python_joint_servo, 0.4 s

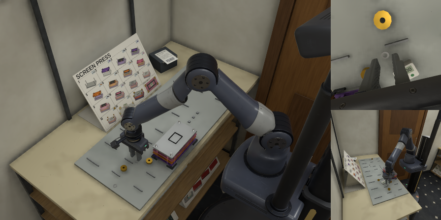R joints -30 54 76 0 50 -60, 507 255 48, 0 0 -100, 100 0 0, 24. Torso joints 556. Base. Camera -93 852 1153, 42 -57 -71, -80 -60 -1
arm.servo_j([-0.519, 0.937, 1.329, -0.002, 0.878, -1.049])
arm.gripper.move(0.024)
torso.move(0.556)
base.move(0.000, 0.000, 0.000)

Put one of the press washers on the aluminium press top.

arm.servo_j([-0.522, 0.956, 1.335, -0.002, 0.849, -1.046])
